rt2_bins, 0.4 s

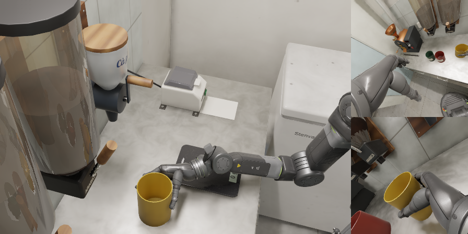R 512 -413 81, 85 47 -26, 48 -88 0, 96, tips 15 -11 123, 21 105 124, 4 102 125, -13 101 121, -28 99 105. L 300 -29 629, 0 0 -100, -100 0 0, 96, tips 15 12 123, 21 -106 124, 4 -106 125, -13 -107 122, -28 -104 102. Camera 774 94 947, -38 -61 -69, -87 49 4

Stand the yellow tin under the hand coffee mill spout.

0 129 119 146 128 128 126 42 128 139 129 128 117 130 128 119 128 128 123 129 129 126 129 128 128 128 128 128 128 0 128 128 128 128 128 128 128 128 128 128 128 128 128 128 128
